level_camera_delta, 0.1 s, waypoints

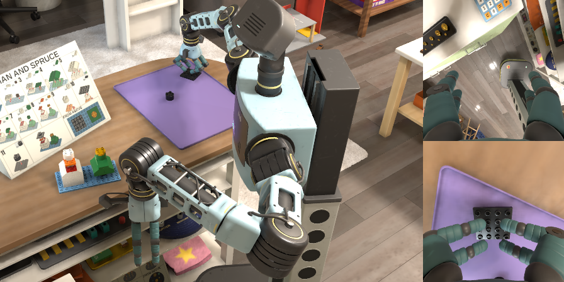R -40 1215 1926, 0 100 -1, 88 -1 -48, 18, tips 18 -18 107, 19 17 106, -19 16 107, -19 -16 106. L -110 945 830, 0 100 0, -11 0 99, 112, tips 19 66 131, 19 -66 131, -19 -66 131, -19 66 131. Base. Camera 1231, 2 63 78, 100 -3 0

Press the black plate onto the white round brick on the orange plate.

R500515501500500500503t500499502i500502503m500503502r500497502 L501500499500500500500 B500500500
